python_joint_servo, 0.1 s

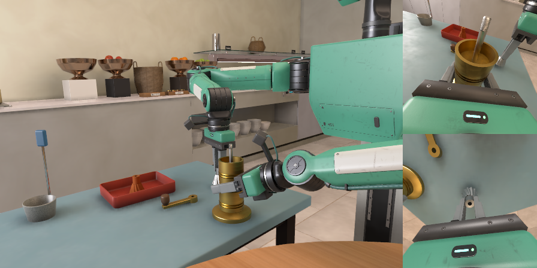R joints 89 47 -98 117 -95 82 -104, 503 -188 60, 0 0 -100, -10 -100 0, 20. L joints 77 37 -102 106 -135 5 -150, 588 -42 73, 32 -88 -34, -94 -34 0, 59. Torso joints 577. Camera 978 510 334, -50 -84 -19, -86 52 -3
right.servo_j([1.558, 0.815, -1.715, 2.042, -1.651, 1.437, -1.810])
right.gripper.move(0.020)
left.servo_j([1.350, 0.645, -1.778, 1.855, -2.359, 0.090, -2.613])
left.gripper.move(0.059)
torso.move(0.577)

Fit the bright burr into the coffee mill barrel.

right.servo_j([1.609, 0.775, -1.668, 2.018, -1.578, 1.495, -1.801])
right.gripper.move(0.000)
left.servo_j([1.351, 0.642, -1.781, 1.850, -2.358, 0.089, -2.613])
left.gripper.move(0.049)
